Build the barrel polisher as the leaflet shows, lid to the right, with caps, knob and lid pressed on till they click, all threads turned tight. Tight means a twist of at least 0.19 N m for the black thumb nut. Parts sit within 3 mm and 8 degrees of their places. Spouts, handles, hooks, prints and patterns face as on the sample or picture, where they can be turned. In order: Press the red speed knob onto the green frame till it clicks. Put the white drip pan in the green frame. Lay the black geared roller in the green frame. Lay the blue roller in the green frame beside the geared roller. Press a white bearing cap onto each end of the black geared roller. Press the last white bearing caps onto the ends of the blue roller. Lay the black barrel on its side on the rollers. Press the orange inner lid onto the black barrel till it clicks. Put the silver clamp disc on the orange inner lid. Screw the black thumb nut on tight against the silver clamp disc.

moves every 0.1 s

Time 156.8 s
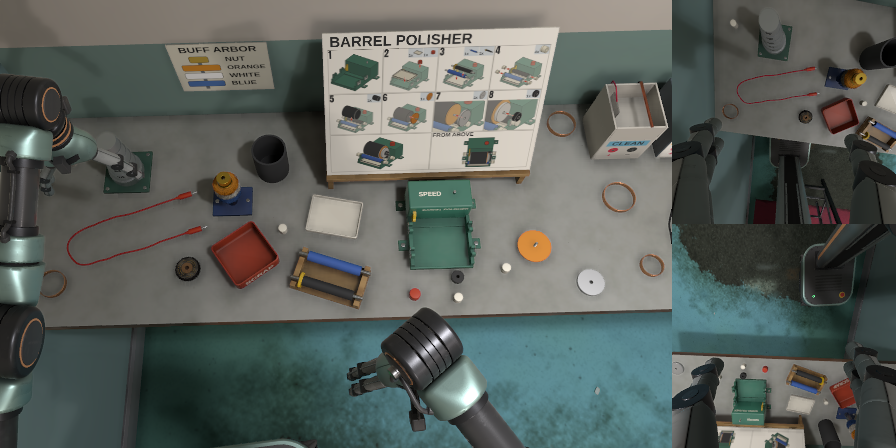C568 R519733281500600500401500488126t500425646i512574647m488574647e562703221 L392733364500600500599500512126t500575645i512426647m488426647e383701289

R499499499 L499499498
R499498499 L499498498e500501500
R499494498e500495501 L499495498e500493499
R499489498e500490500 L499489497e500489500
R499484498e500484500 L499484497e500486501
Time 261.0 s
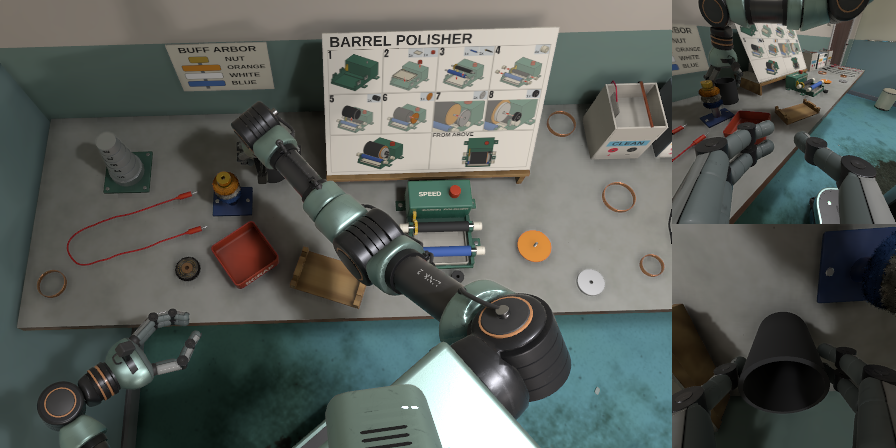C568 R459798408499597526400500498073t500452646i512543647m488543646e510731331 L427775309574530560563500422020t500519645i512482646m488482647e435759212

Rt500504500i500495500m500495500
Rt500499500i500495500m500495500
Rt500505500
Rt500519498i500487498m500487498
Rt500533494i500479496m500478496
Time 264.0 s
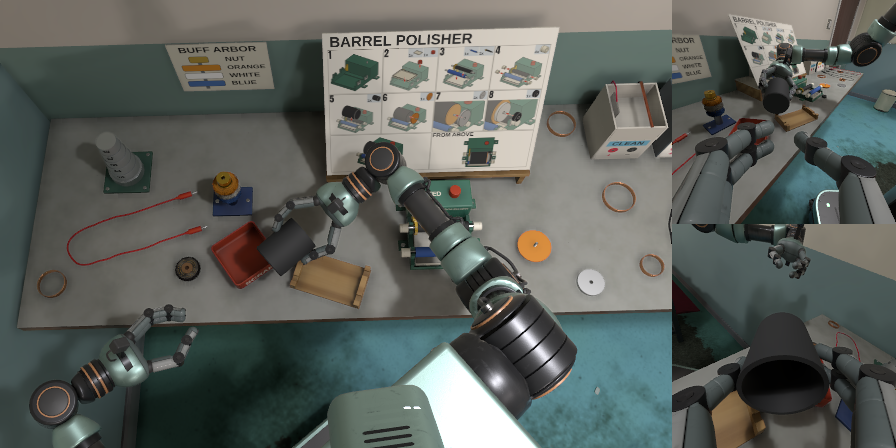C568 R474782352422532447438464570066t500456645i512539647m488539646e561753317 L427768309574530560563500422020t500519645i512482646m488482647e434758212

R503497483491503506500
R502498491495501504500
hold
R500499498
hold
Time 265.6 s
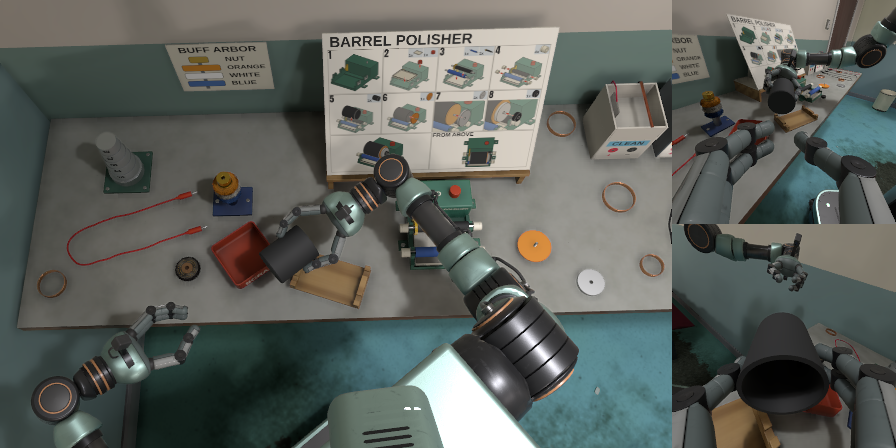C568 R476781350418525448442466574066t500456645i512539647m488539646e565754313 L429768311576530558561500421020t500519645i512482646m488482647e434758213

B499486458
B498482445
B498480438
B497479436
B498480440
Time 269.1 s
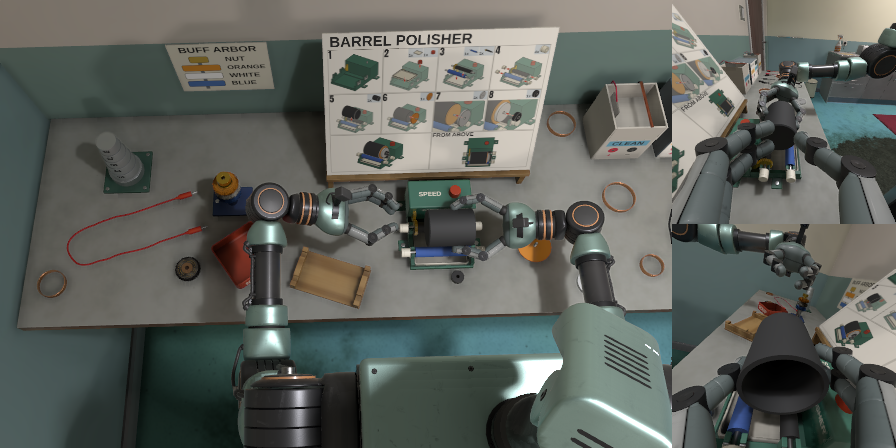C568 R555788362403522507499466594066t500456645i512539647m488539646e612759279 L520768359595530501502500400020t500519645i512482646m488482647e467758279

R491502499
R498500499
hold
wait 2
R500499499
R500500499500500501500
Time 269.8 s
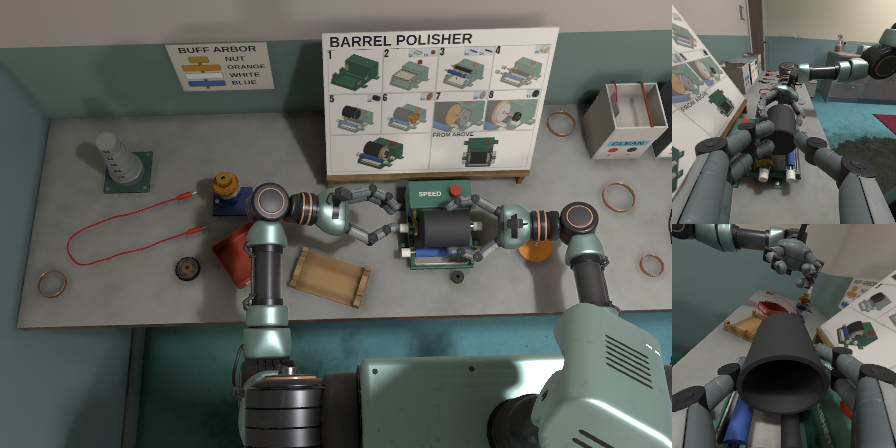C568 R554789362403522507499466594066t500456645i512539647m488539646e609760279 L520768359595530501502500400020t500519645i512482646m488482647e467758279

R501502499
R501506499
R501510499
R500511499
R500509499
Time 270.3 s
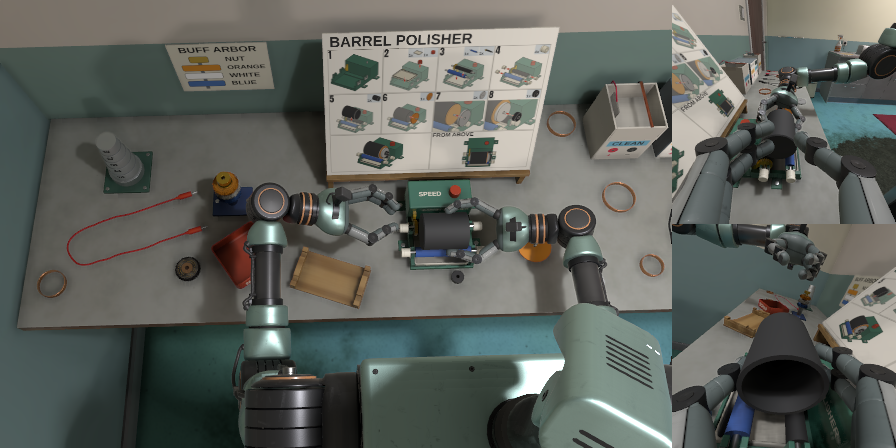C568 R554793362403522507499466594066t500456645i512539647m488539646e609759281 L520768359595530501502500400020t500519645i512482646m488482647e467758279

R500506499t500518498i500486498m500485498
Rt500501500i500499500m500499500
Rt500499500i500501500m500501500
Rt500498500i500503500m500503500
Rt500497500i500504500m500504500
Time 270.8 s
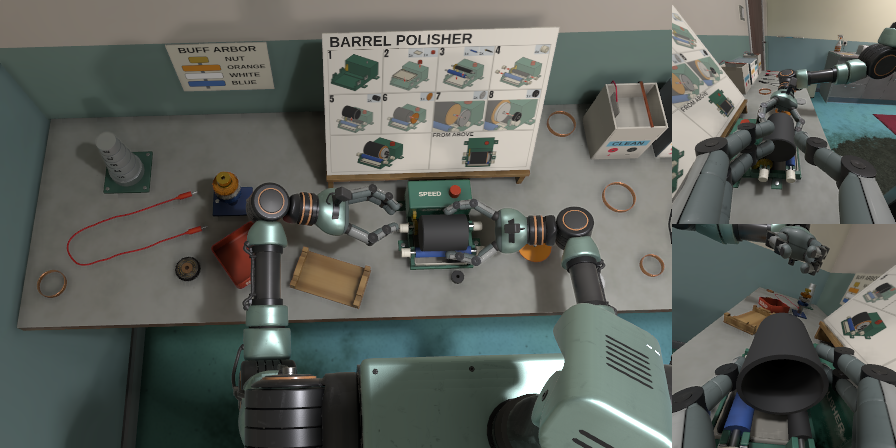C568 R554795362403522507499466594072t500453645i512542647m488542646e609759281 L520768359595530501502500400020t500519645i512482646m488482647e467758279

Rt500493500i500509500m500510500
Rt500493500
Rt500497500m500506500
hold
Rt500502500
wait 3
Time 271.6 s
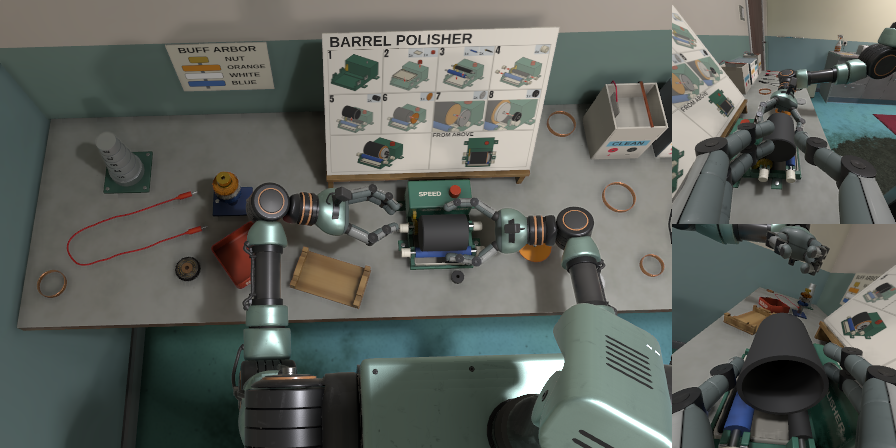C568 R554795362403522507499466594084t500449645i512550647m488550647e609759281 L520768359595530501502500400020t500519645i512482646m488482647e467758279

R508497499 L504508500500500497500
R517495500 L508520500500500493500
R525494500499500498500 L514532501500500488500
R530492500498500494500t500504500i500496500m500496500 L518540501500500485500
R529492499497501489500t500512500i500488500m500488500 L516536501501499487500
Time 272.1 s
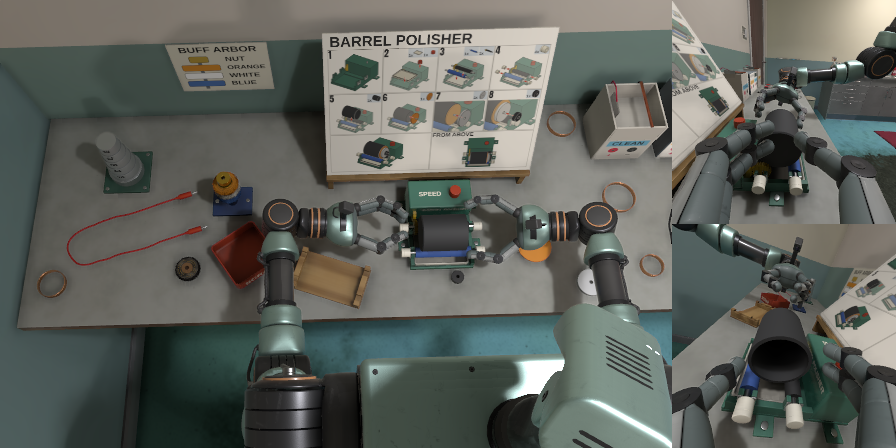C568 R566792362404528507497468595081t500451645i512548647m488549646e616758281 L527783360599511501501499400020t500519645i512482646m488482647e472759281

R525493499497501486500i500488500m500488500 L511524500501499491500
R520494498497501484500t500509500i500488500m500488500 L505511498
R517496498496502482500t500505500i500488500m500488500 L501503498500500499500
R515499499496502481500t500509500i500488500m500488500
R514501499497502481500t500511500i500488500m500488500
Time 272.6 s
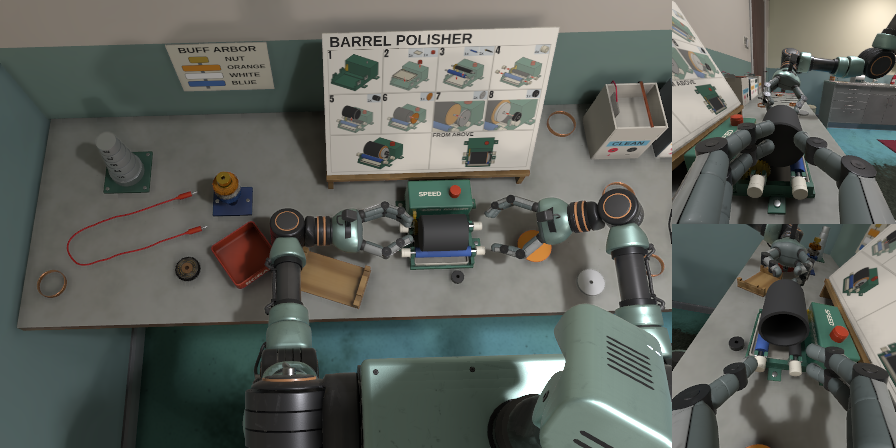C568 R577791362419558507491476597048t500465645i512530647m488530647e623757278 L529787360600505502502500400020t500519645i512482646m488482647e475758284

R514502499497503482500t500512500i500488500m500488500
R514503499497503482500t500512500i500493500m500490500
R514503498496503481500t500511500i500495500m500495500
R513503498496503481500t500505500i500496500m500496500
R513503498497503481500t500501500i500498500m500499500
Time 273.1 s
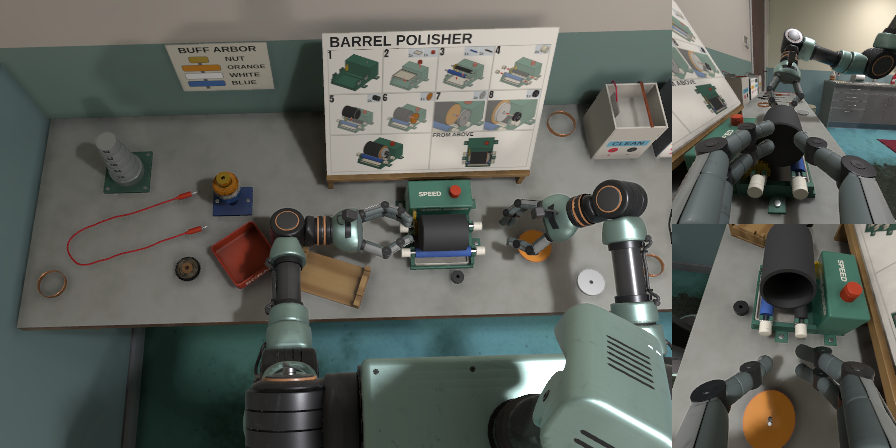C568 R584794362441581506490485598024t500479645i512520647m488520647e621758279 L529787360600505502502500400020t500519645i512482646m488482647e475758284

R513503498497503482500t500505498i500494498m500494498
R513504498497503481500t500501500i500499500m500499500
R514504498497503481500t500506499i500496499m500496499
R514503497497504481500t500509497i500493498m500494498
R514503497497504481500t500499501i500501501m500501501
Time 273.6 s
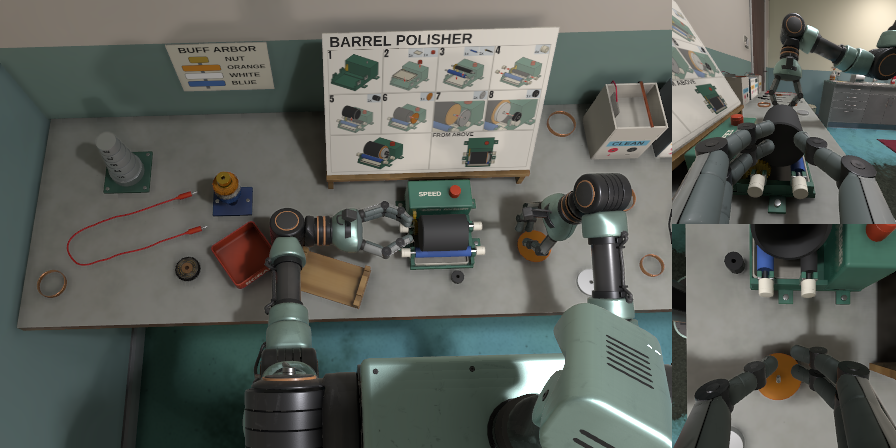C568 R594797361476597504494494600010t500487643i512514645m488514645e611759281 L529787360600505502502500400020t500519645i512482646m488482647e475758284

R513504497497504482500i500503501m500503501
R512503497497503484500
R509502497497502488500
R506501498498502492500
R504500498
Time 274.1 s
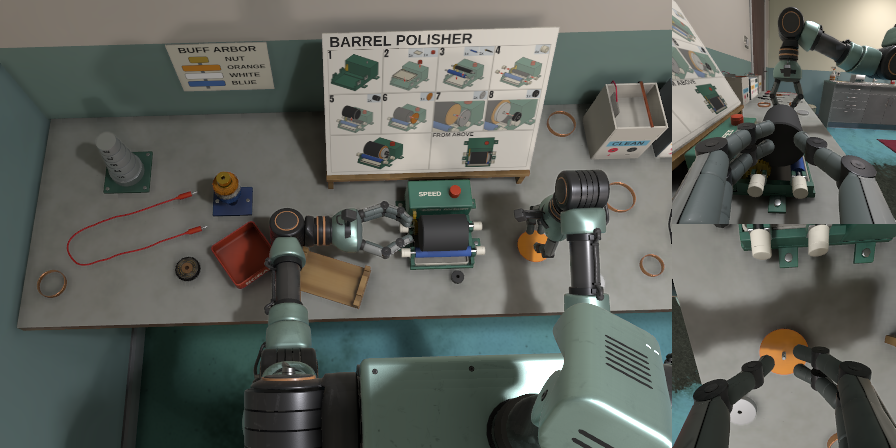C568 R599799360498600500498500600020t500481646i512518647m488518646e602759283 L529787360600505502502500400020t500519645i512482646m488482647e475758284

R501499499500500498500
hold
hold
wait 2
R501499499
R501499500
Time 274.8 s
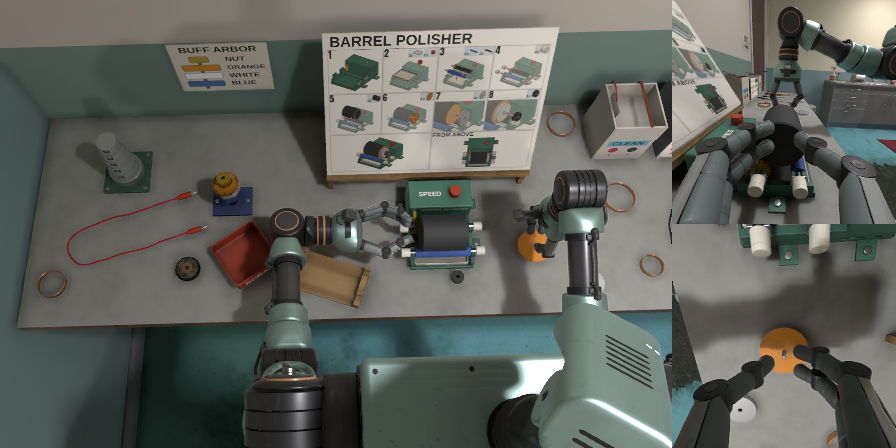C568 R599799360500600500498500600020t500481646i512518647m488518646e601759283 L529787360600505502502500400020t500519645i512482646m488482647e475758284

hold
hold
hold
R500504498
R500509498t500501500
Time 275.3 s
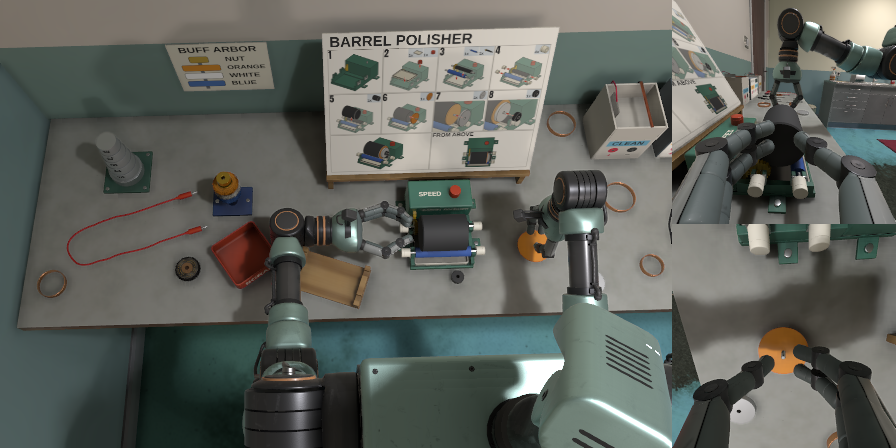C568 R599800360500600500498500600020t500481646i512518647m488518646e601759283 L529787360600505502502500400020t500519645i512482646m488482647e475758284

R500515498t500505498i500497499m500497499
R500518499501500500500t500502500i500498500m500498500
R500514499t500505498i500496499m500496499
R500508498t500509497i500493498m500493498
R500504499t500499501i500500501m500500501
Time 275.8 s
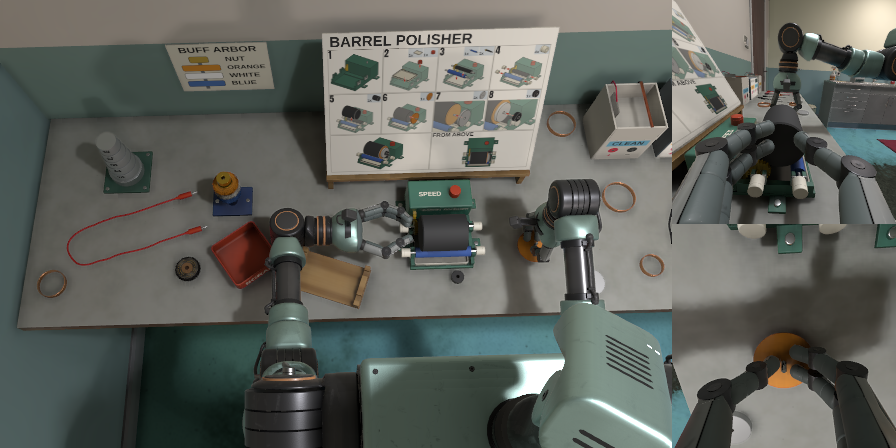C568 R599807360500600500498500600007t500489643i512513645m488512645e601760281 L529787360600505502502500400020t500519645i512482646m488482647e475758284

Ri500502501m500502501
Rt500494502
Rt500495501i500504501m500504501
Rt500502501i500497501m500498501
Rm500496501
Ri500496500
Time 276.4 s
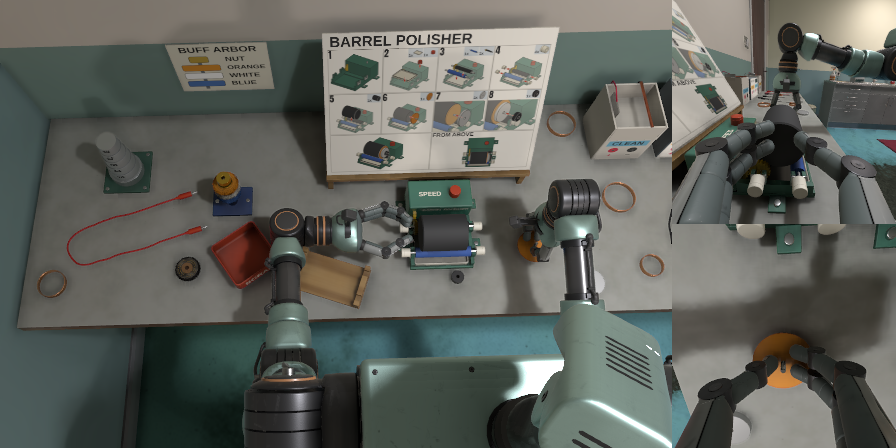C568 R599807360500600501498499600012t500485645i512514647m488514647e601760281 L529787360600505502502500400020t500519645i512482646m488482647e475758284

Rt500505500i500494500m500494500
Rt500505500i500494500m500494500
Rt500506500i500494500m500493500
Rt500501499i500497499m500496499
Rt500506497i500496498m500496498
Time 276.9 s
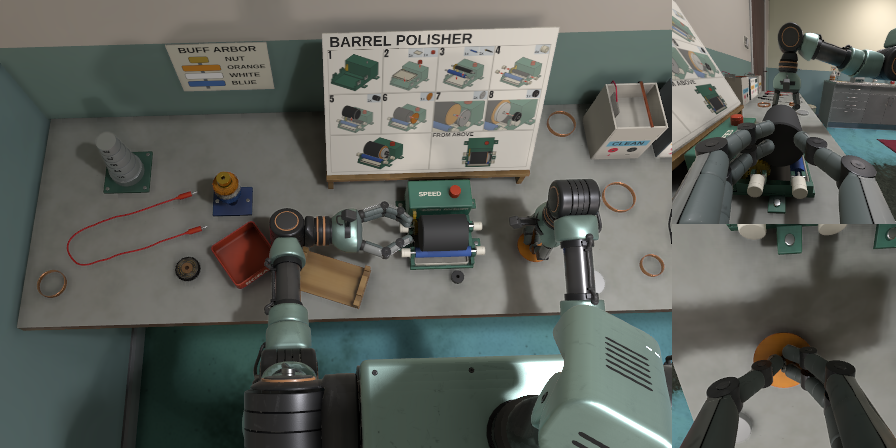C568 R599807360500600501498499600000t500490646i512506647m488508647e601760281 L529787360600505502502500400020t500519645i512482646m488482647e475758284

Rt500511494i500493496m500492495
Rt500515493i500491495m500490495
R501500498
R500496498t500512494m500489495
R500491499
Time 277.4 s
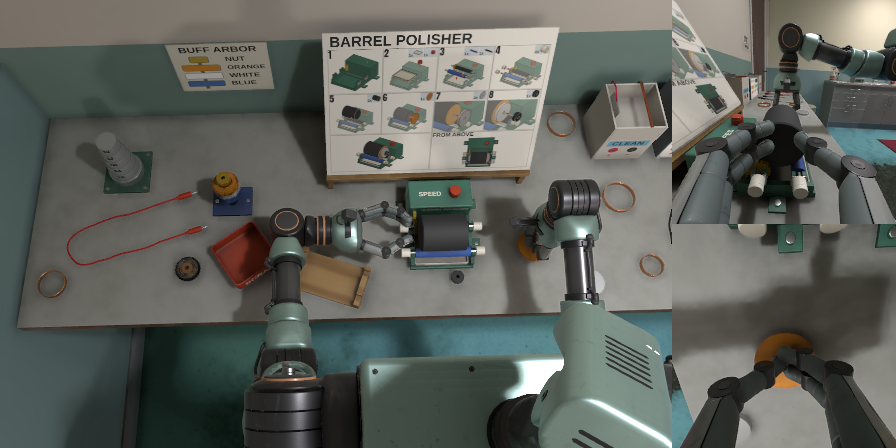C568 R599807360500600500498500600000t500494644i512502644m488507646e601760280 L529787360600505502502500400020t500519645i512482646m488482647e475758284

R500483499
R500478499t500510495
R500485499
R500493499
hold
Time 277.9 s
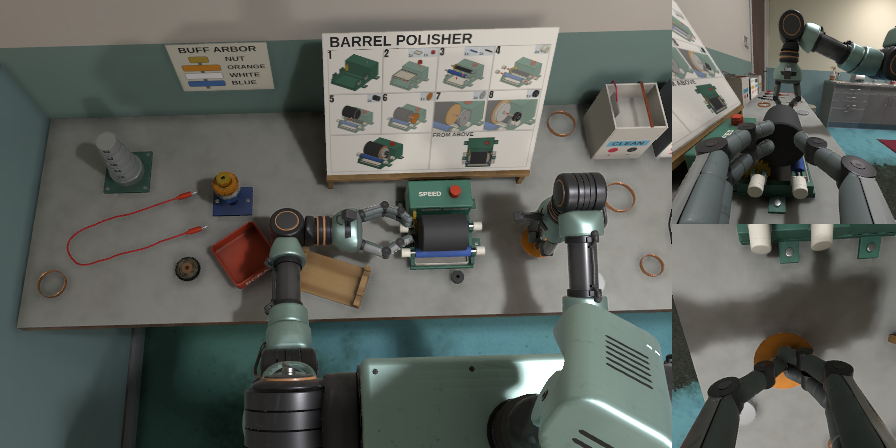C568 R599800360500600500498500600000t500494644i512502644m488507646e601760282 L529787360600505502502500400020t500519645i512482646m488482647e475758284

hold
R499498500500500503500 L501507500t500505500i500496500m500495500
R497497501500499507500 L501515500t500506500i500494500m500494500
R494495502501498513500 L503517500
R492493502501498517500 L504515500
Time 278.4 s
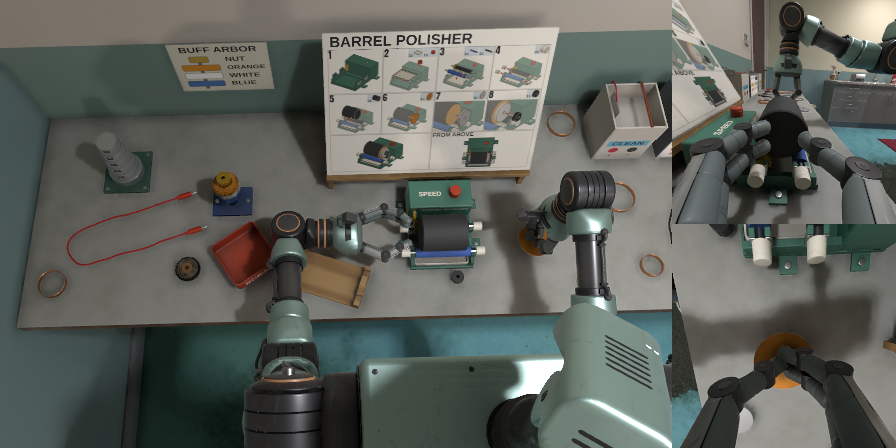C568 R598799360489599501497499600000t500494644i512502644m488507646e606759282 L529793361600505502502500400030t500524645i512477646m488477647e476757287

R492492502501498519500 L503509499
R491492502501498520500
R491492501501498519500 L500499499
R491492501501498520500
R491492501501498520500
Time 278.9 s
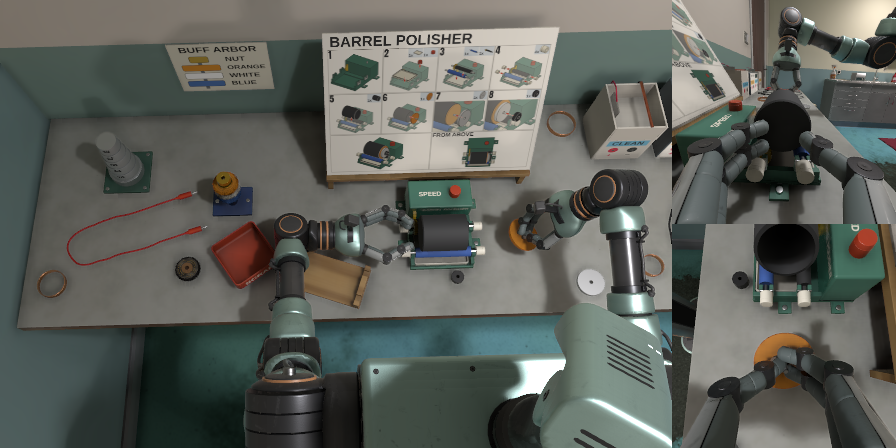C568 R593795362458591501494496600000t500494644i512502644m488507646e621757283 L530795361600505502502500400032t500525645i512476646m488476647e476757288

R492492500501498520500
R492492500501498519500
R492492500501499519500 L500499499
R491492500502499520500
R491493499502499520500
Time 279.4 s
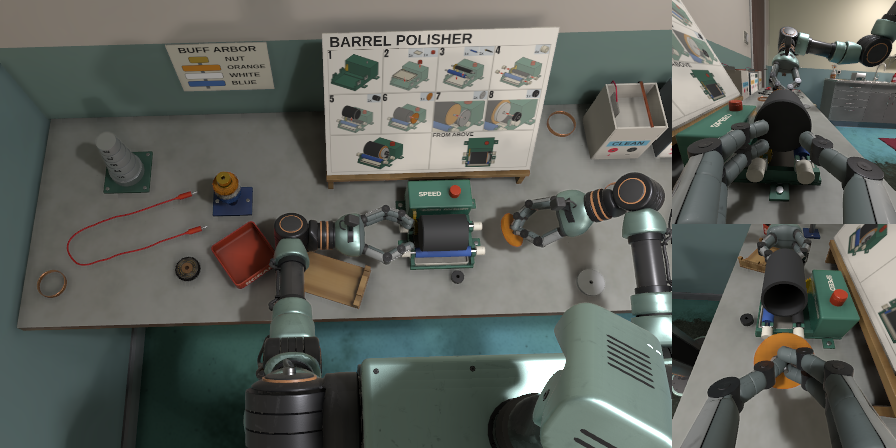C568 R587791362426567501493491599000t500494644i512501644m488507646e629754282 L530795361600505502502500400032t500525645i512476646m488476647e476757288

R491493499501499519500
R491493499501499519500
R490495499502500519500
R490497498502500520500
R489499497502500520500
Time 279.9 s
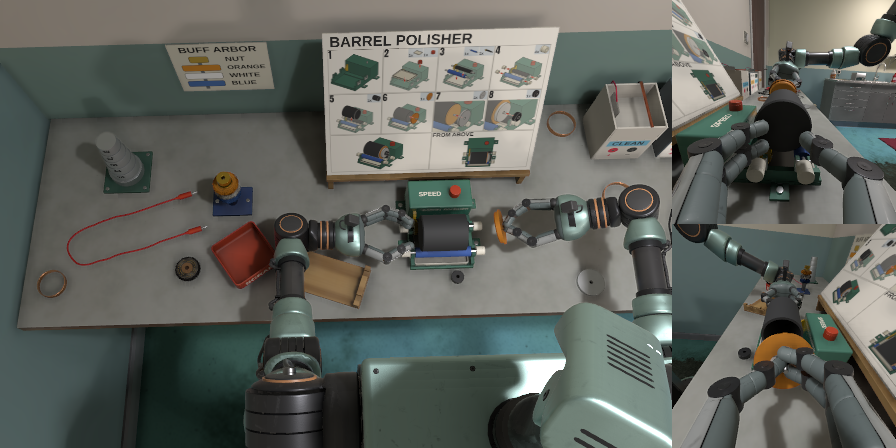C568 R582788362408539501496487599000t500494644i512501644m488507646e628754283 L530795361600505502502500400032t500525645i512476646m488476647e476757288

R488502497502500519500
R485507497502501518500
R485510498502502517500
R487511498501501514500m500487495
R491508498501501509500
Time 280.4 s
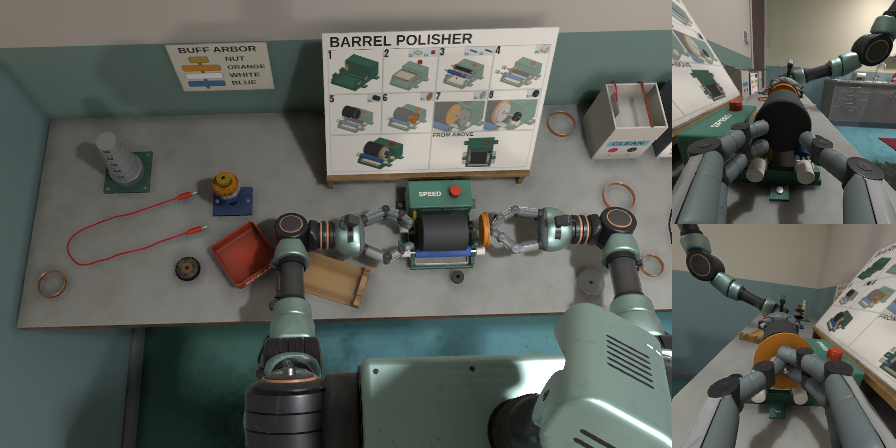C568 R574791362400503503503483599000t500494644i512501644m488507646e621755288 L530795361600505502502500400032t500525645i512476646m488476647e476757288

R495504498500500504500
R499500498500500501500
hold
hold
hold
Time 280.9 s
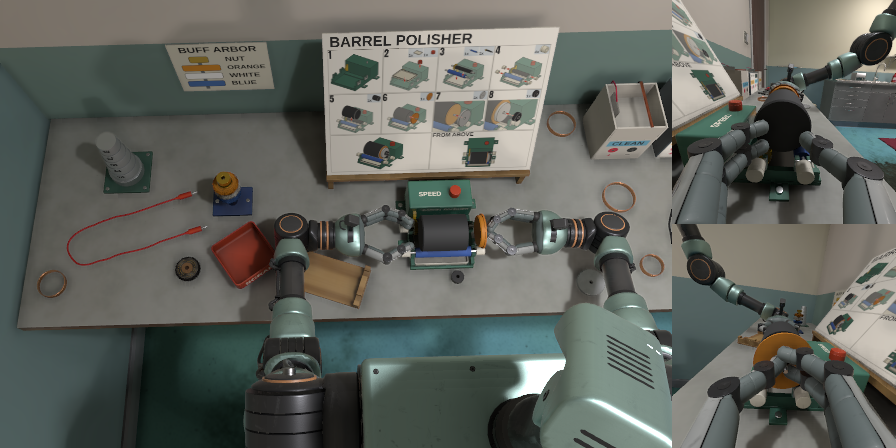C568 R573792361400499504504483598000t500494644i512501644m488507646e620755290 L530795361600505502502500400032t500525645i512476646m488476647e476757288

hold
R495500500500500501500 L501499500
R491500500501501502500 L503499500
R489500499 L504500499
R490500498 L503500499
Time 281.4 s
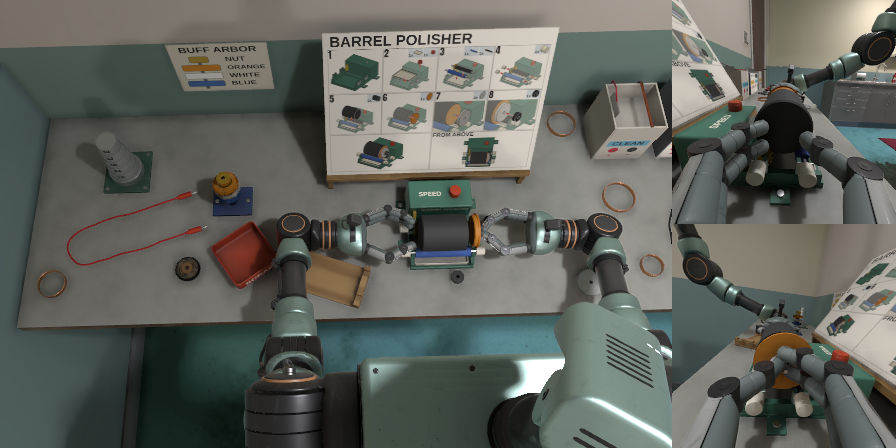C568 R570793362400498505505482598000t500494644i512501644m488507646e618755290 L532795361600505502502500400032t500525645i512476646m488476647e477757288

R492501498 L503499499
R495502499t500510496i500494498m500487494 L503499499
R497501500 L503499498
R497500499 L503499499
R496500498 L503499499
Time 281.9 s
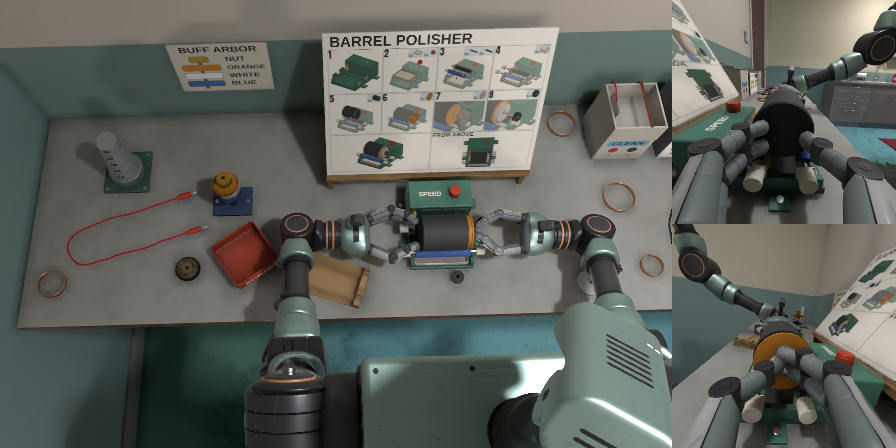C568 R568794362400497505505482598000t500494645i512501644m488506646e616756290 L533795361600505502502500400032t500525645i512476646m488476647e478757288

R496499498 L503499499
R495498499t500511495i500494497m500486493
R495499499 L501499499
hold
hold
R496499499 L503499499i500500501
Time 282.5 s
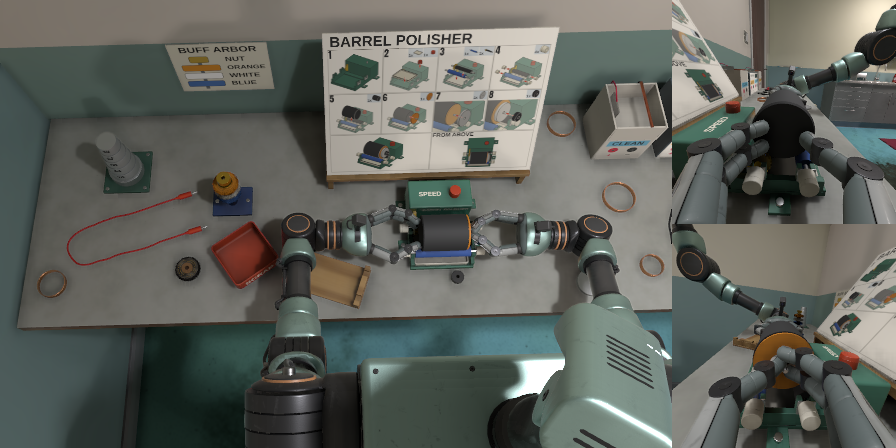C568 R566794361400498505505482598000t500494645i512501644m488506646e615756290 L534795361600505502502500400032t500525645i512476646m488476647e479757288

R494498499 L505499499
R493498499 L507499499
R491498499 L509499499
R489498500500500501500 L510499499
R488498500t500512494m500488495 L511499499t500499501
R488498500 L512499499t500498500i500501501m500502500
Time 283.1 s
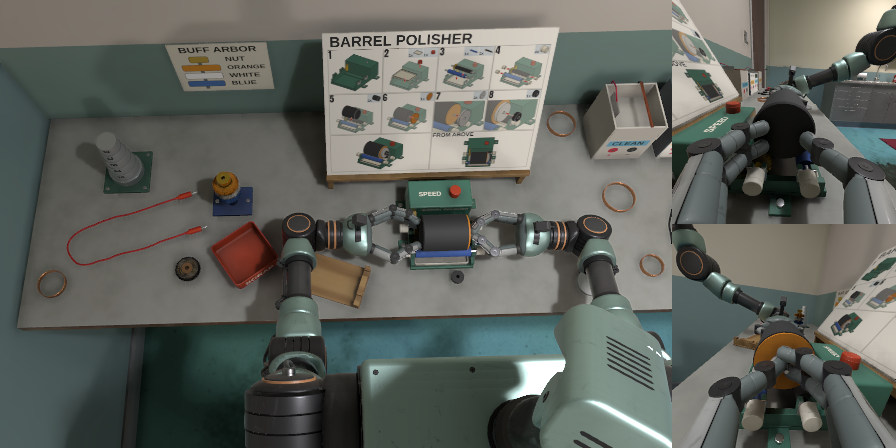C568 R566794361400498505505483598000t500495644i512501644m488507646e615756290 L534795361600505502502500400032t500526645i512476646m488476647e479757289

Lt500494499i500504500m500505499
R488498500 Lt500490497i500507499m500508498
hold
R489498500 L510498498i500505500m500504499
R494498500 L504498498t500500501i500501501m500499500
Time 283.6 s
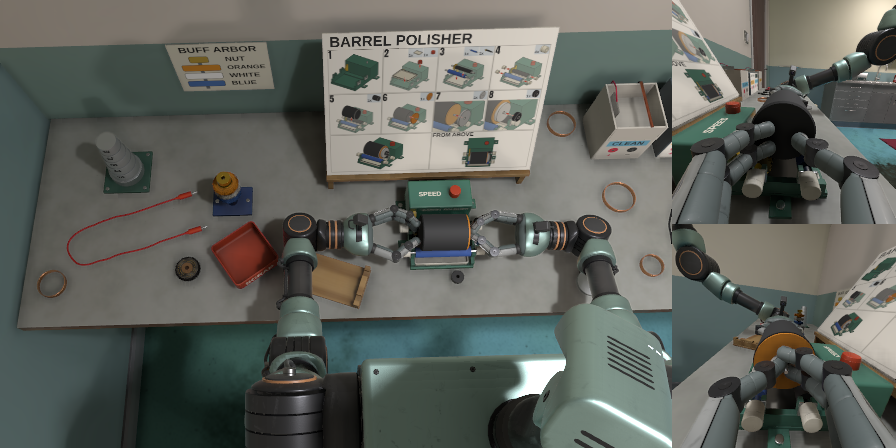C568 R565794361400498505505483598000t500495644i512501644m488507646e615756289 L535795361600505502502500400015t500516642i512483644m488484644e479757289

R499498500t500509496i500495498m500491497 L498499498t500507503i500495503m500493502
R501498500t500503499i500498500m500497499 L497499498t500511503i500491503m500490502
Rt500499500i500501500m500501500
Rt500498500i500502500m500502500 Li500493501m500495501
Rt500497499i500504499m500503499 Li500494501
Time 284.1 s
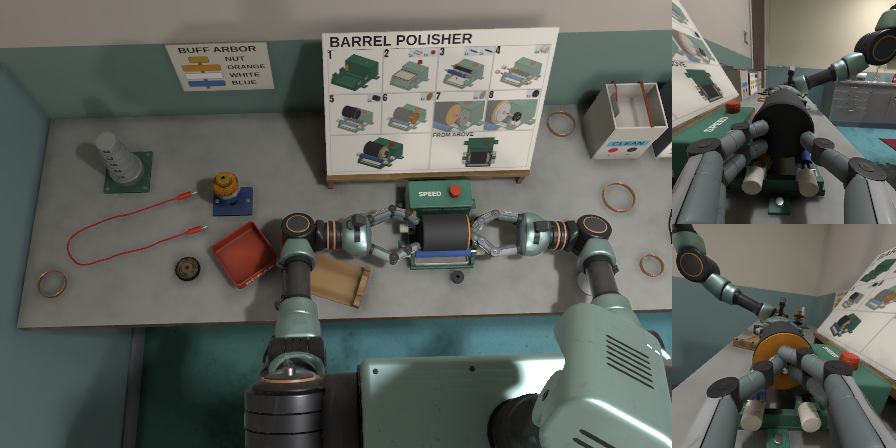C568 R566794361400497505505483598000t500493645i512502645m488509647e615756290 L534795361600505502502500400034t500526645i512475646m488475646e478757288

Rt500496500i500505500m500504500
Rt500491500i500511501m500508500
Rt500490501i500510502m500506500
Rt500489501i500508502
Rt500491501i500505501m500501500 Li500499500
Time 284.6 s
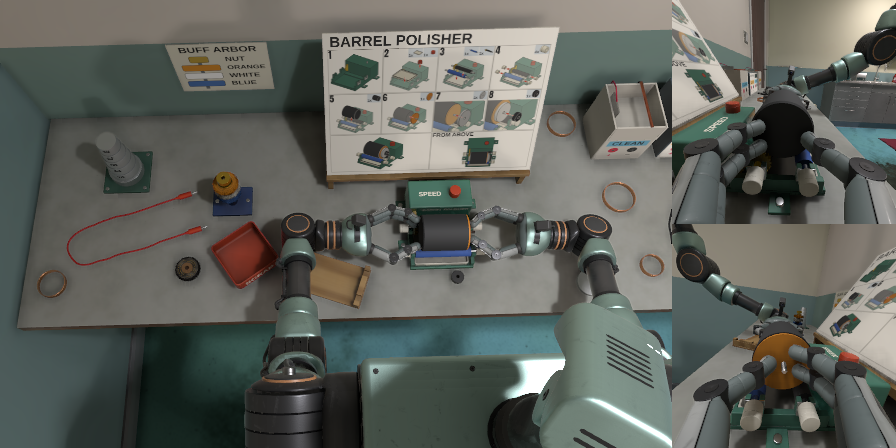C568 R566794362400497505505483598016t500482644i512514646m488516646e615756290 L534795361600505502502500400037t500527645i512472647m488474647e478757288

R500499499t500491501i500505500m500502500 L499499499i500500501
R507499499i500504500 L494499499i500501500
R515499499t500496501 L490499499
R523499499t500503501 L488499499i500502499
R527499499t500505500 L488499499
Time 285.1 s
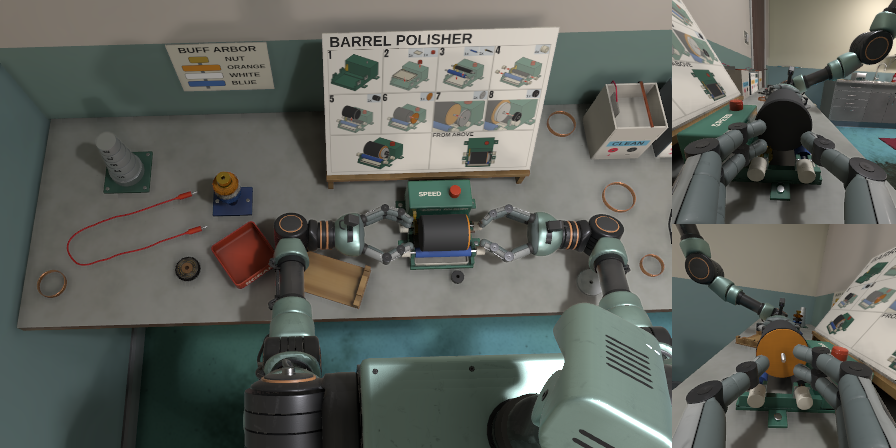C568 R573794362400497505505483598024t500477646i512518646m488518646e618755291 L530795361600505502502500400036t500527645i512473647m488474647e476757289

R519499500t500505500 L492499498
L497499498
hold
Rt500501500
hold
hold
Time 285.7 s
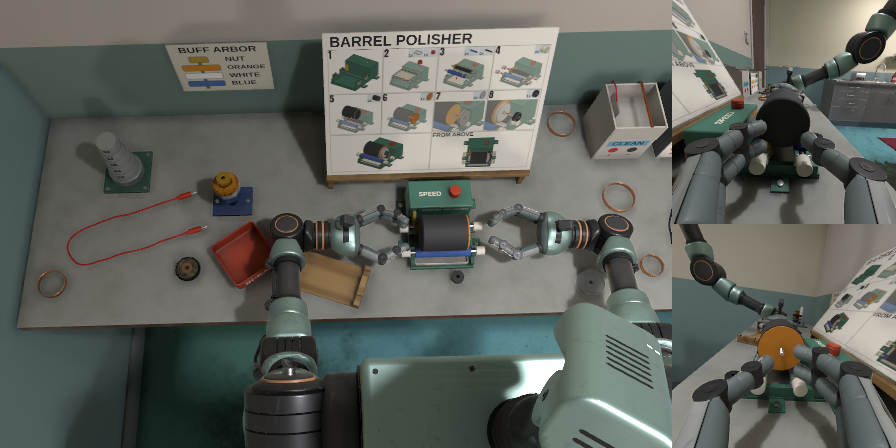C568 R577794362400497505505483598020t500481646i512518646m488518646e621754293 L528795361600505502502500400036t500527645i512473646m488474647e475757288

hold
R499499498
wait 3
Rt500497501i500503501m500503501
Rt500484505i500516505m500516505
Rt500464505i500533505m500536505
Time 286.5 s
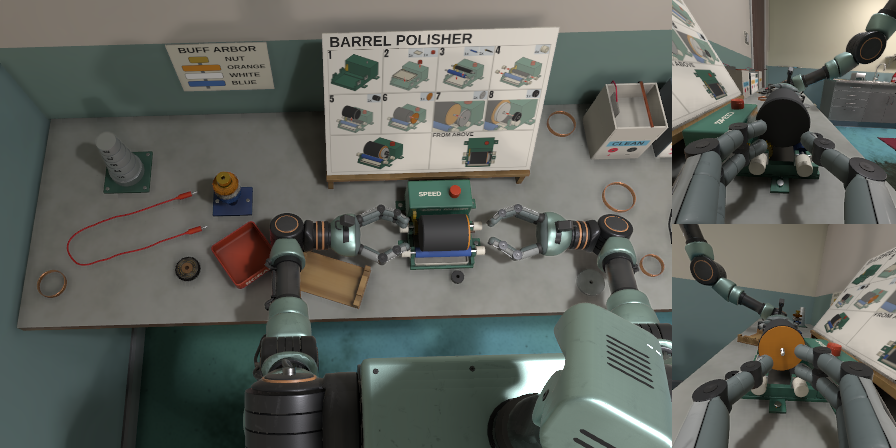C568 R576794362400497505505483598028t500477647i512522648m488522648e621754292 L528795361600505502502500400036t500527645i512473646m488474647e475757288

Rt500455501i500548500m500544501
Rt500461496m500541496
Rt500476495i500527495m500526495
Rt500486495
Rt500493498m500505498
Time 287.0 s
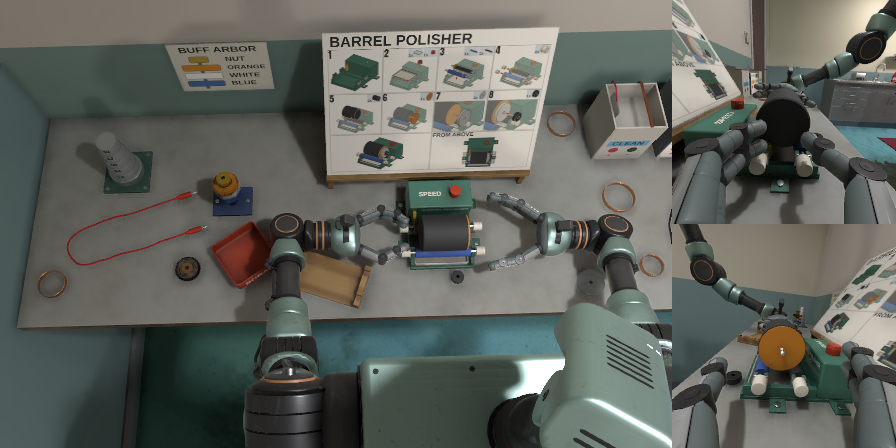C568 R576794362400497505505483598126t500427647i512572648m488572648e621754292 L528795361600505502502500400036t500527645i512473646m488474647e475757288

hold
R502499498500500498500t500509500i500492499m500493499 L496493499503499502500
R506500497499499494500t500513500i500488500m500489500 L489484499507499505500
R511501495499499490500m500489499 L481473498511499508500
R516502494499500486500t500509499i500490499m500489499 L475462498514499510500
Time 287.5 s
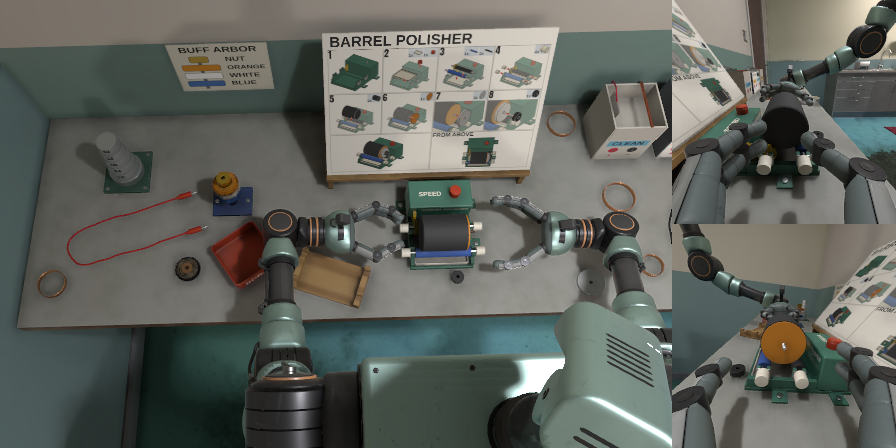C568 R579794361400506504503483599111t500436646i512563647m488563647e623754289 L524789361599512504503510400036t500527645i512473646m488474647e472758282

R519502493498500483500t500507500i500490500m500489500 L475460497515499511500
R520502493498500481500t500507500i500489500m500488500 L479465497513499509500
R520503493498500481500t500506500i500489500m500487500 L486476497509499506500
R521503492498500481500t500506499i500489498m500488496 L493487499
R521502492498500481500t500507500i500489494m500489492
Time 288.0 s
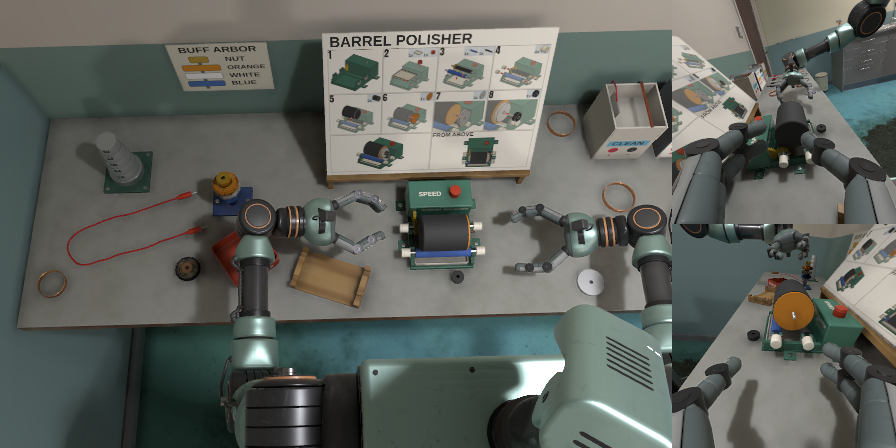C568 R590797357408539503498487599084t500446646i512547647m488545646e633753279 L514775360596525509502529404036t500527645i512473646m488474647e462758275

R521502491498500481500t500508500i500493496m500493494
R520501490498500481500t500509498i500495494m500497496
R519501490499500481500t500509494 L500499498501500500500
R519502490499501481500t500505496i500500499
R519502490498501481500t500503502i500496498m500496499
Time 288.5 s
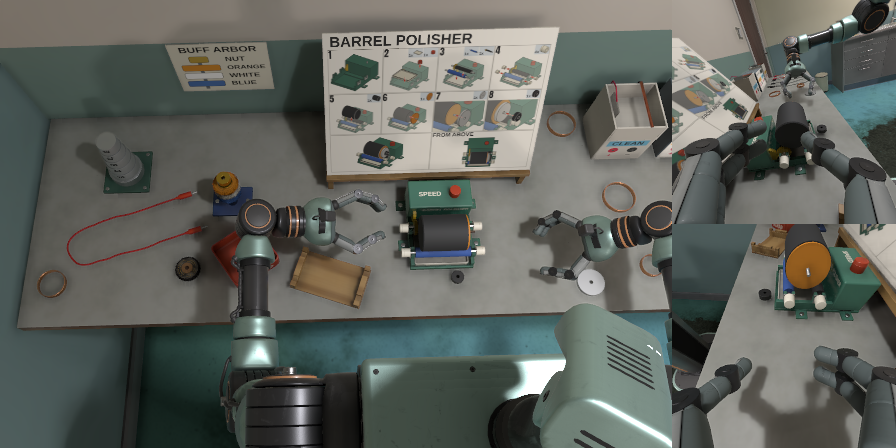C568 R602799353428570502495491599063t500458641i512538640m488538639e640751272 L514775360596525509502529404036t500527645i512473646m488474647e462758275

R520501490498501481500t500502498i500500499m500500499
R520502489499501481500t500504499i500498500m500498500
R520502489499501481500t500509496i500495499m500495499
R519502488498501481500t500501496i500501500m500501500
R519502488499501481500t500498497
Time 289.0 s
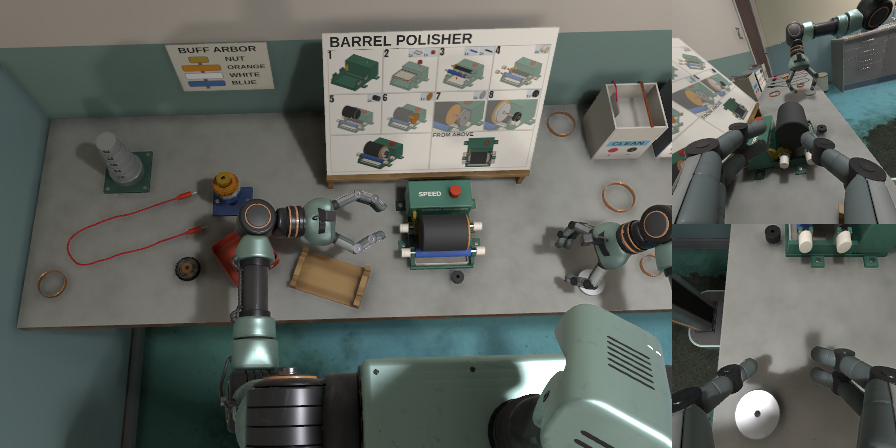C568 R614801347458591501495496600053t500465639i512535639m488534638e644749267 L514775360596525509502529404036t500527645i512473646m488474647e462758275

R519502487499501481500t500496498
R521503487499502480500
R520504487499502481500
R518503488499502482500m500501500
R514503490499501486500
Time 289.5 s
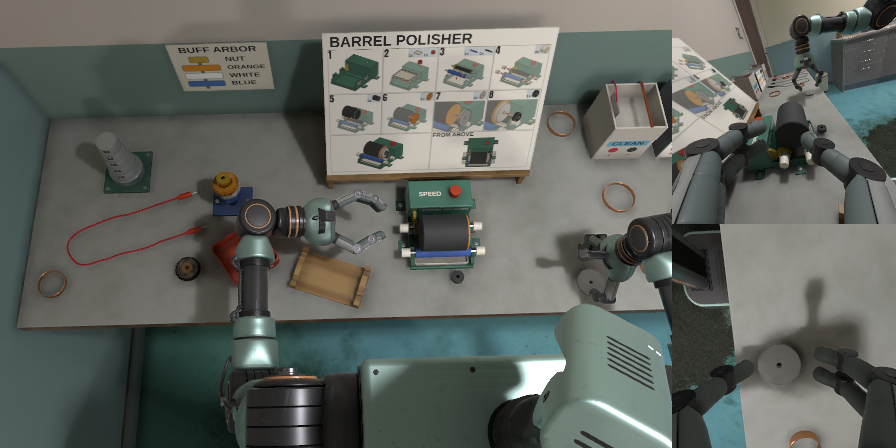C568 R625804341489599500497499600060t500461637i512538639m488537638e641751262 L514775360596525509502529404036t500527645i512473646m488474647e462758275

R509502493499501491500
hold
hold
R500499499
hold
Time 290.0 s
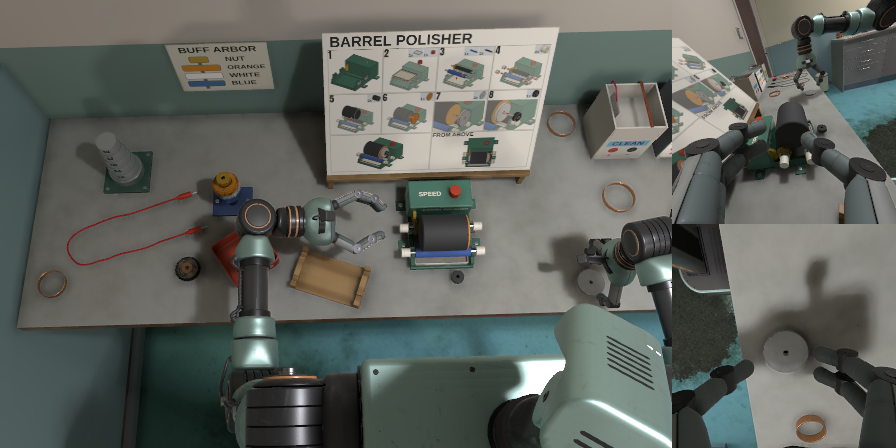C568 R628804339500600499498501600060t500461638i512538639m488538638e640752261 L514775360596525509502529404036t500527645i512473646m488474647e462758275

R500500499
R500504500501499500500
R500508500
R500514499
R500516499
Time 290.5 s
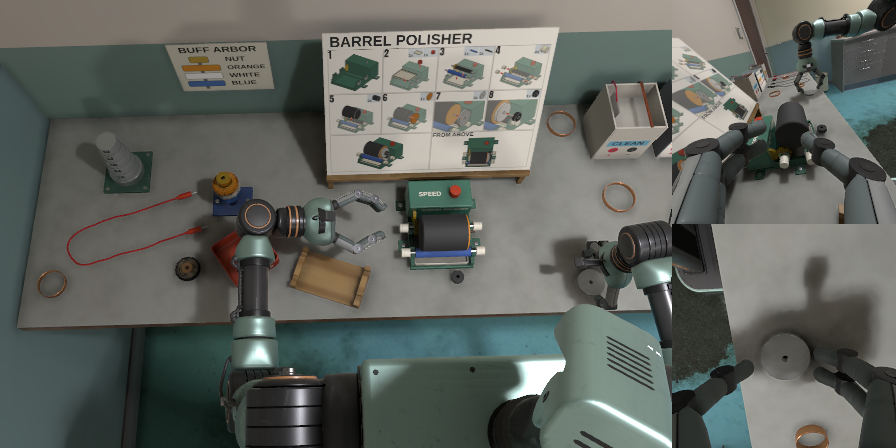C568 R628809339500600500497500600060t500461638i512538639m488538638e638753260 L514775360596525509502529404036t500527645i512473646m488474647e462758275

R500511499
R499506500
hold
R500501499
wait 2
R500503499t500504496i500495493m500495493
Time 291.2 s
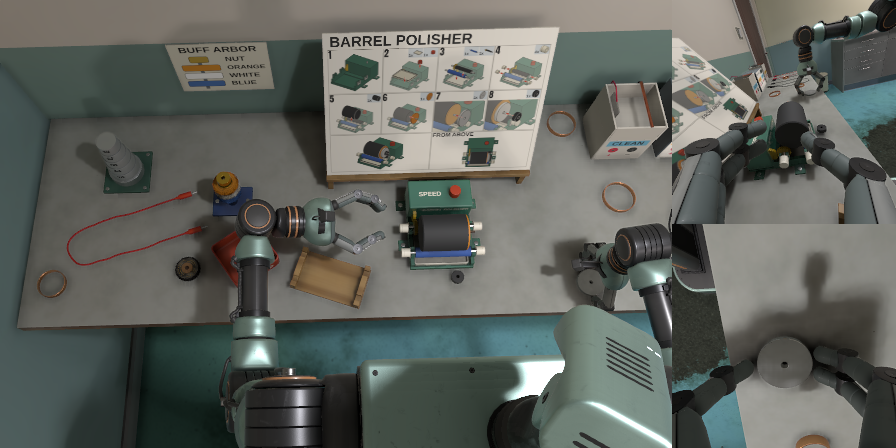C568 R628812339500600500497500600060t500461637i512538639m488538638e636753260 L514775360596525509502529404036t500527645i512473646m488474647e462758275

R500505499t500506493
R500506499i500495493m500495493
R501505500i500496497m500496497
Rt500500504i500500501m500499501
Rt500501506i500499501m500498501
